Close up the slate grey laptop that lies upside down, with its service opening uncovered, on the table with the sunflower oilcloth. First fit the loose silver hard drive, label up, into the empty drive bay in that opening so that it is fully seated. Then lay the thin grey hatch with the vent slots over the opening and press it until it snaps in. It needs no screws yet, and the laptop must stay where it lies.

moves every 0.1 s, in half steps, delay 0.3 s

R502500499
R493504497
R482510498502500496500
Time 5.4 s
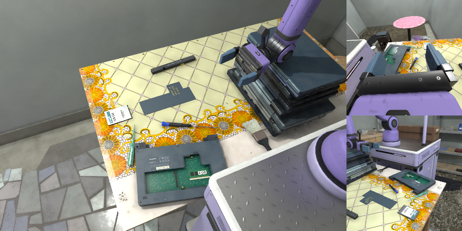C557 R549632380413507452451495587094e605524396

R462516498503502493500
R442520497503502490500
R423528499505502487500
R410532498507504485500
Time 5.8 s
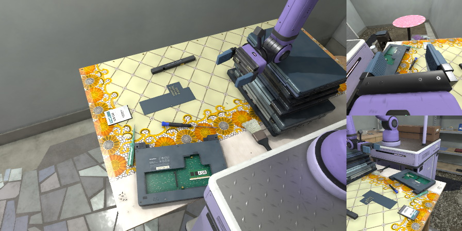C557 R546634380413510452451495587094e603524396

R399536496508506484500
R399538496507504483500
R397536497507504483500
R400536498507506483500
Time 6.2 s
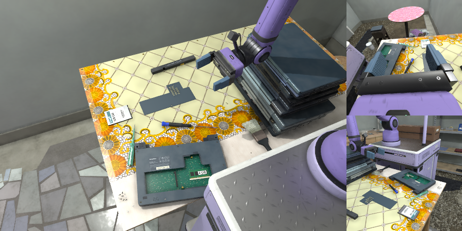C557 R528640379413520454453496588094e593526394

R397536497507506483500e414528476
R400536498507504483500
R400536498507504483500
R398536499509504481500
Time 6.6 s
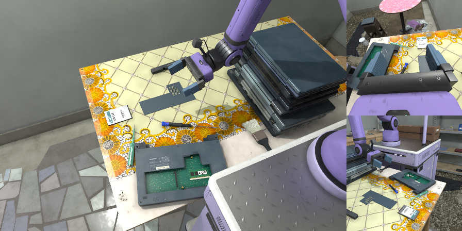C557 R505648379416533458455498589094e578529391

R400536498509504481500
R400536498507506483500
R400540498507506483500
R402544497507504483500
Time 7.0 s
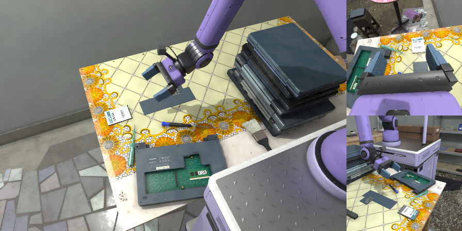C557 R483656379420547462456499590094e563533385

R409552496507504483500
R416562496508504484500
R425576495508504487500e420594471
R435586492505504489500
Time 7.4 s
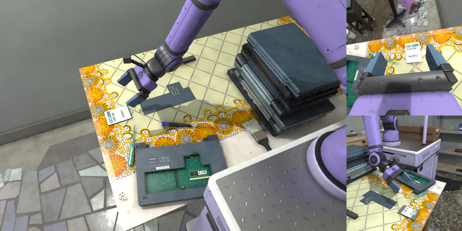C557 R461665379426558466459500591094e549541379

R454580491503502493500
R475564496503502498500
R492544499
R498528497
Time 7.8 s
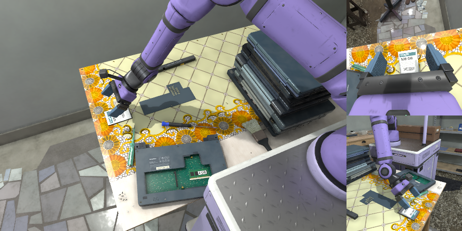C557 R445682377431566470461501592094e536556373

R500516497
R500510497
R503506498
hold
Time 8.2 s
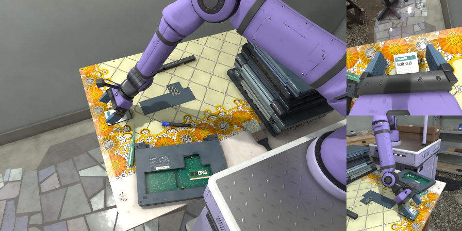C557 R442690377432567471461500592094e532566373

hold
hold
Re475522476
R503500498e458520449
Re450522430
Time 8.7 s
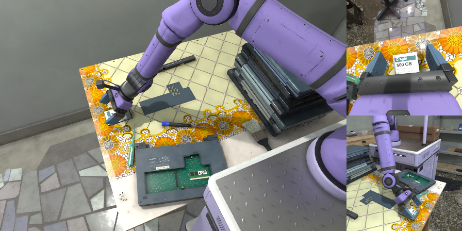C557 R441692377432567472461500592094e531567374

R502500496e450526427
R502500496e452532429
Re454538429
Re457542430
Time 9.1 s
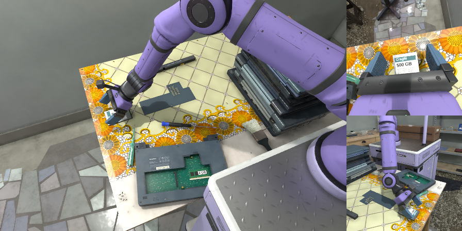C557 R441692377432567472461500592094e526566365

Re460548430
R502500496e463554431
R504502495500500500500e467558433
Re469564436
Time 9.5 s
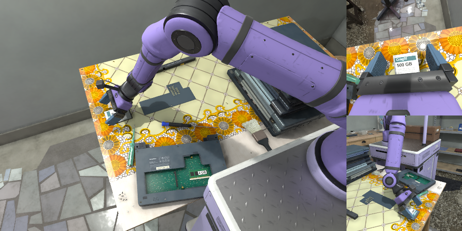C557 R441692377432567472462500592094e517568349

Re472570437
Re476574439
Re481578442
R503502498e484580447
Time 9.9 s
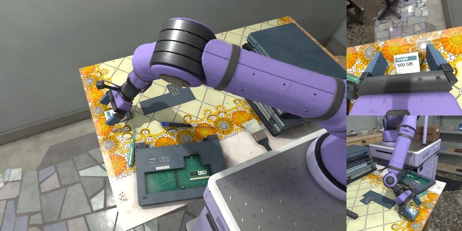C557 R442692377432567471462500592094e511574333

Re488586452
R503502498e493574466
Re498548494
hold
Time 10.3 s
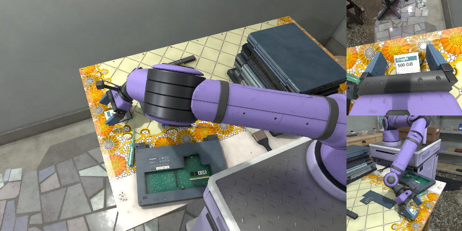C557 R441691377432567472462500592094e507585318

hold
hold
R503502498500498497500
R503506498503498493500
R503508500505500489500
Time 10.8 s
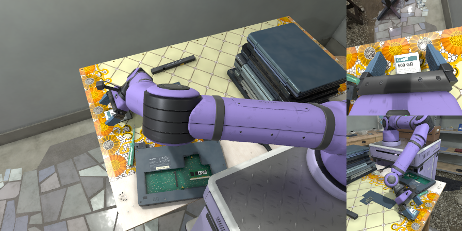C557 R441692377432567472462500592094e506592312

R503508500506500488500
R503510500506500488500
R503510498505500487500
R504510499505500487500
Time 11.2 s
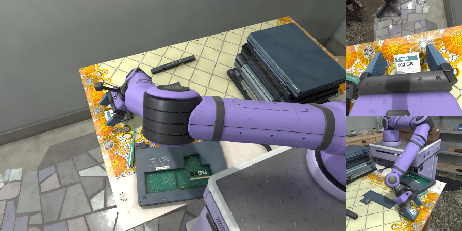C557 R442693377435571472461500592094e505593311

R504510499506500488489e500534503
R503508500504500492500e501534504
R503508498502500496500
R504506499
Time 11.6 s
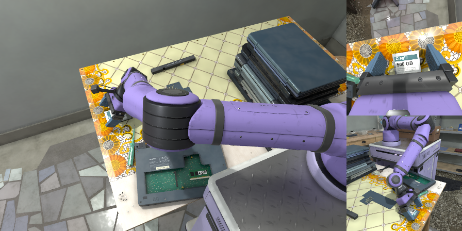C557 R442695377442578475461500592094e505594309

R502506499
R502506499
R503506498
R504506499
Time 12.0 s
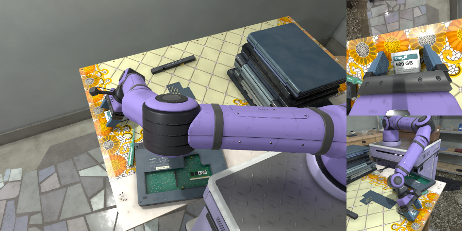C557 R442697377446581477461500592083e505596308

R503500498
hold
hold
hold
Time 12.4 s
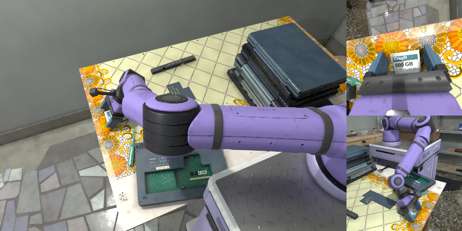C557 R442698377445581477461499592083e505596308

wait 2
R503500500
R503502500500500500460
R503502500500500500460
R503502500500500500460
R503502498500500500490
R503502498499500498490
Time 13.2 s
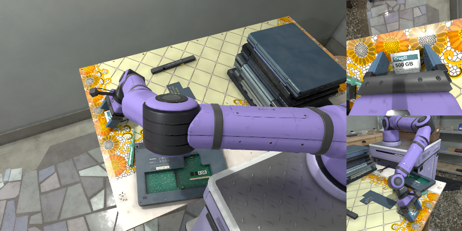C557 R442698377445581477461500592082e505596308

R503502498497500500490
hold
R503504498500500500500
hold
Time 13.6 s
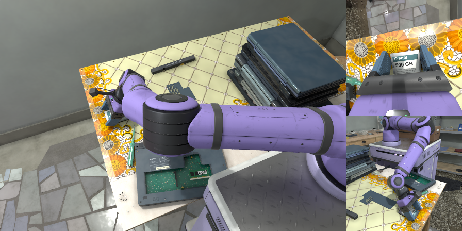C557 R442698377446581477461500592069e505596308

hold
hold
hold
Re501508529
R503502500e503482552
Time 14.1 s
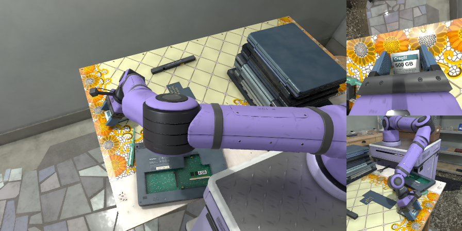C557 R442698377445581477461499592069e505596309

Re506466570
Re509464577
Re511468581
Re514474581
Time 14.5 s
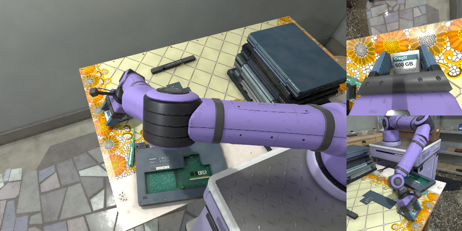C557 R442698377446581477461500592069e506592312

Re517482582
Re518488580
R504500502e521494581
R504500502500502500500e523500580
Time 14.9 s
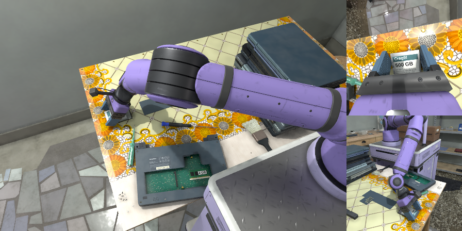C557 R442698377446581477461500592069e508579326

Re524506579
Re524512574
Re524518571
R506500501e524522569
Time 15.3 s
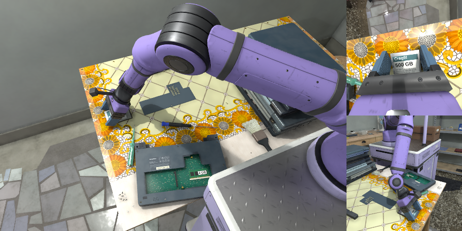C557 R442698377446581477461500592069e516570346

Re525528563
R506500501e525532559
R506500501e522534551
Re519536543
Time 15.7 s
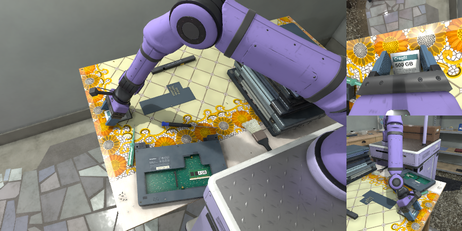C557 R442698377446581477461500592069e521568358

Re515538538
R506500498e511538529
Re506536523
Re503536515
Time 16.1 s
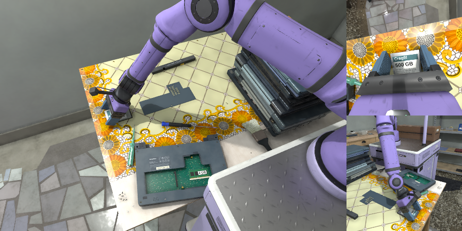C557 R442698377446581477461500592069e529570372

R506498498e499530508
R504488499e490516493
R505472497e484496482
R509454491e485476476
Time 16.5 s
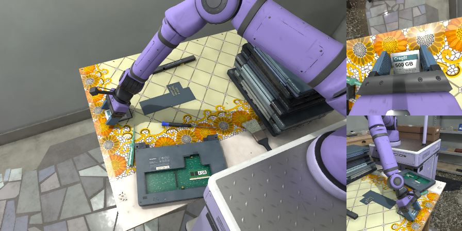C557 R442698377445581477461500592069e536573381

R517440483500502500500e496462481
R532432465498506501500
R549440445498508504500
R560460430497510507500
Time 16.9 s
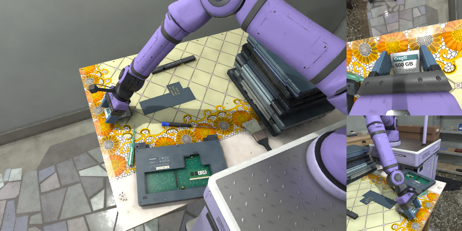C557 R442693377445580477461500592069e538569382

R569482421497510507500e564546575
R569496418497510507500
R569500414497510507500
R569502414497510507500
